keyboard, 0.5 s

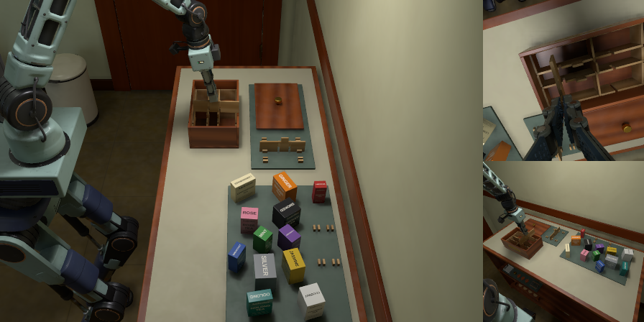R -83 903 1194, 18 98 0, 0 0 100, 4. Base. Camera 1077, 0 71 71, 100 -1 0

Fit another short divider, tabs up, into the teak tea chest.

> a6 f4 w3 x4
